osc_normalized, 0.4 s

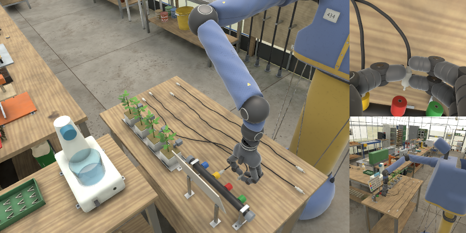R 752 79 938, 4 0 -100, -17 99 0, 2, tips 0 -14 158, 15 10 160, -15 12 160. Base. Camera 1276 453 1849, -38 -63 -67, -81 58 -8

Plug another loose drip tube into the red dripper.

[0.107, -0.007, -0.036, 0.001, -0.003, -0.033, 1.00, 0.000, 0.000, 0.000, 0.000, 0.000, 0.000, 0.000, 0.000, 0.000, 0.000, 0.000, 0.000]
